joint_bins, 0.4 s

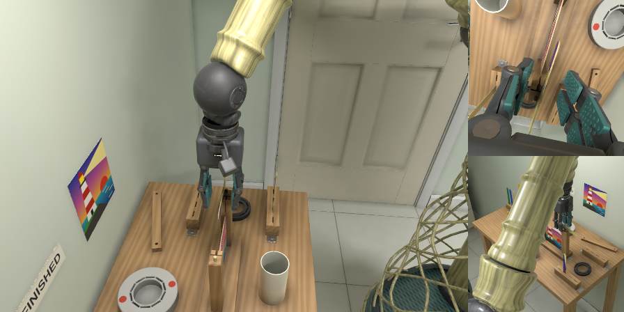R joints 135 9 13 100 -26 -39 141, 769 -180 191, 1 0 -100, 89 -46 1, 44. Torso joints 643. Base. Camera 952 330 691, -30 -74 -60, -93 38 0

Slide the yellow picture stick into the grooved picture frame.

128 129 129 128 129 127 127 15 128 128 128 128
